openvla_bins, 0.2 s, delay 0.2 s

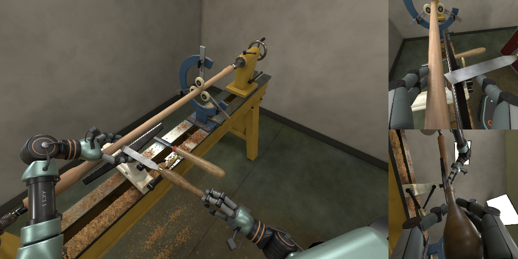R 36 211 553, -84 -47 25, 16 -67 -72, 13, tips 0 -16 144, 12 12 145, -12 14 145. L -264 71 659, 60 7 79, 61 61 -51, 90, tips 0 54 146, 12 -52 146, -12 -53 147. Base. Head -17 46. Camera 1659, 0 -70 -72

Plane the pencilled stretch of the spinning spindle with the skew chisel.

128 128 128 128 128 128 1 128 128 128 128 128 128 128 128 128 128 128 128 128 128 128 151 128 128 128 128 128 128 128 128 128 128 128 128 128 128
